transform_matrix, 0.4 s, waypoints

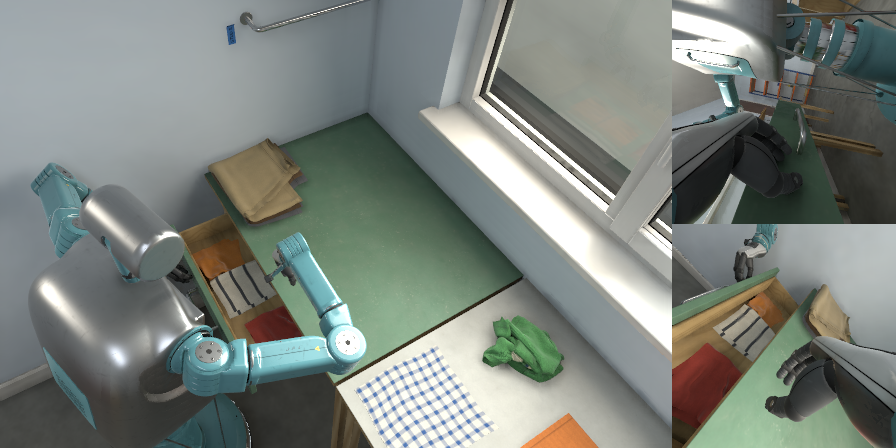R 464 -96 903, 5 -24 -97, 33 92 -21, 29, tips 15 25 124, 21 69 125, 4 69 125. L 317 240 726, 43 -53 -73, 37 84 -39, 30, tips 15 -24 124, 21 -69 125, 4 -69 125. Base. Camera -113 -735 2218, 48 40 -78, 67 -74 3
right matrix: -0.942 0.332 0.046 0.464 0.312 0.919 -0.243 -0.096 -0.123 -0.215 -0.969 0.903; gripper: 0.029; thumb: 0.015 0.025 0.124; index: 0.021 0.069 0.125; middle: 0.004 0.069 0.125
left matrix: -0.825 0.365 0.432 0.317 0.098 0.844 -0.527 0.240 -0.557 -0.393 -0.732 0.726; gripper: 0.030; thumb: 0.015 -0.024 0.124; index: 0.021 -0.069 0.125; middle: 0.004 -0.069 0.125
base: 0.000 0.000 0.000

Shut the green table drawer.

right matrix: -0.942 0.332 0.045 0.464 0.312 0.919 -0.243 -0.096 -0.122 -0.215 -0.969 0.903
left matrix: -0.749 0.383 0.540 0.368 0.053 0.848 -0.528 0.226 -0.660 -0.367 -0.655 0.718; thumb: 0.015 -0.025 0.124; middle: 0.003 -0.068 0.125
